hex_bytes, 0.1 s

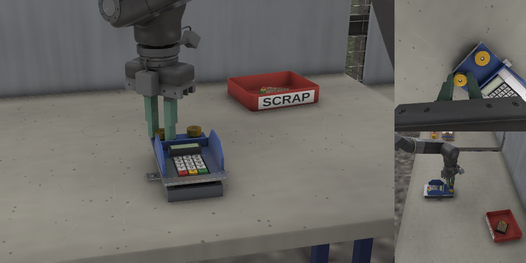R -66 338 829, 0 100 0, 85 0 -53, 24. Base. Camera 390, -1 38 93, 100 1 0

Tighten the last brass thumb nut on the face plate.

800800800801801A28FF4800800800
